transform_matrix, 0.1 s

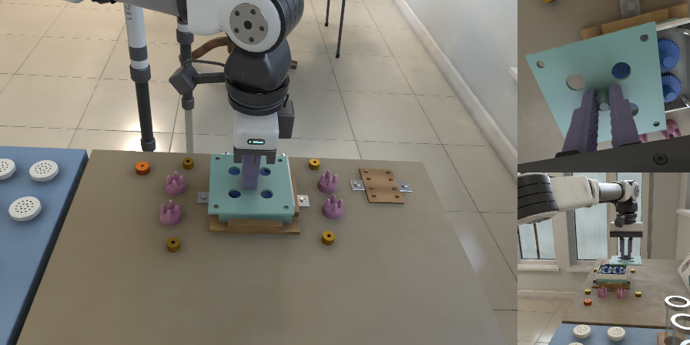R 641 359 106, -1 0 -100, -93 -37 1, 12. Base. Camera 1017 473 489, -70 -19 -69, -34 94 8
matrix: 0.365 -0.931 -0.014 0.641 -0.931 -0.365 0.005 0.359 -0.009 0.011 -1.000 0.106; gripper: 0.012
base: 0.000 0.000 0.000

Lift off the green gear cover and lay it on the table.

matrix: 0.365 -0.931 -0.009 0.694 -0.931 -0.365 0.006 0.366 -0.009 0.006 -1.000 0.105; gripper: 0.007
